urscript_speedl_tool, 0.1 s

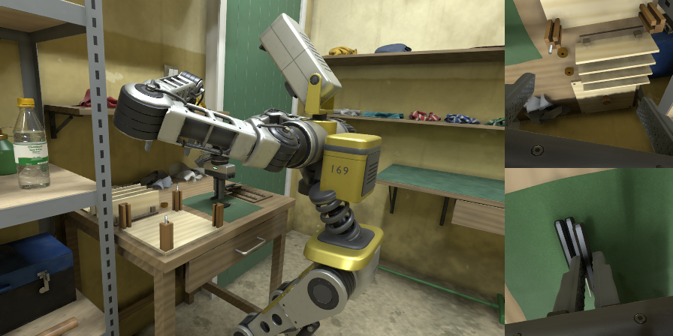R -104 336 1010, 1 100 0, -80 0 61, 10. L -247 147 855, -35 90 25, -82 -17 -55, 110. Base. Camera 1182, 1 22 98, 100 -6 0

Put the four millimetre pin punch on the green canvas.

speedl(in_tool([0.003, 0.000, 0.059, 0.00, 0.00, 0.00]), a=5) # right
rq_move(254) # right
speedl(in_tool([0.000, 0.000, 0.000, 0.00, 0.00, 0.00]), a=5) # left
rq_move(0) # left
set_base([0.000, 0.000, 0.00])
